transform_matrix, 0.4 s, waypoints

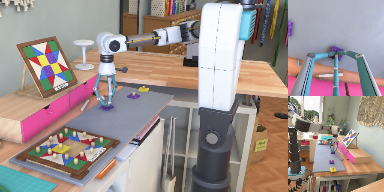R 567 -321 31, 0 0 -100, 24 97 0, 8, tips 0 -9 199, 9 5 199, -10 6 199. Base. Camera -98 801 572, 37 -86 -36, -91 -41 4
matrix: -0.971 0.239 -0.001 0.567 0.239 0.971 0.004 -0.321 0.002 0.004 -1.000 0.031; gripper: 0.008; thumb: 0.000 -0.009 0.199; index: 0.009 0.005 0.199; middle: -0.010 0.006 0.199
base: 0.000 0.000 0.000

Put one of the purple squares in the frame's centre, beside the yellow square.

matrix: -0.971 0.241 0.000 0.566 0.241 0.971 0.005 -0.316 0.001 0.004 -1.000 0.065; gripper: 0.000; thumb: 0.000 -0.002 0.197; index: 0.000 0.001 0.196; middle: 0.000 0.001 0.195
base: -0.001 0.000 0.000
